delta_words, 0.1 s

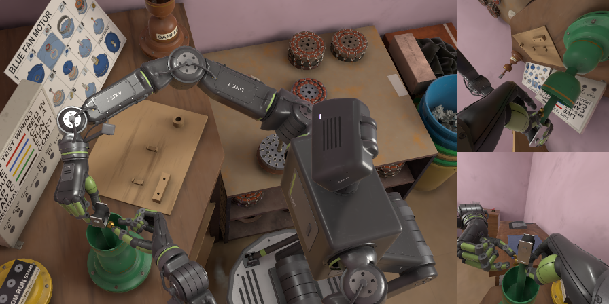R -269 1124 482, 39 79 -48, -31 -38 -87, 2, tips 15 34 124, 16 58 125, 7 45 62, -11 43 56, -22 42 51. L -211 1131 465, -95 2 30, -28 -44 -85, 3, tips 15 -34 124, 15 -61 126, 7 -43 74, -10 -41 66, -22 -40 59. Base. Camera 1433, 2 86 51, 100 -3 0

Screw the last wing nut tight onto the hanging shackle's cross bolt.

R right 0 close 2t502512497i501489496m500500500r500500500l500500500 L away 2 tipaway 0t500500500i501500499m500500500r500500500l500500500 B500500500
